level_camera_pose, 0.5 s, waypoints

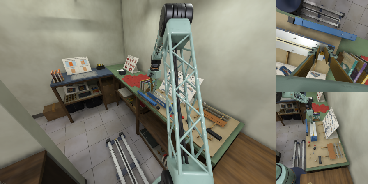R 168 542 916, 0 100 0, -67 0 74, 23. Base. Camera 648, 0 53 85, 100 0 0
R542635479500600500433500574023 B500500500

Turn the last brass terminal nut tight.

R545635481500600500433500574000
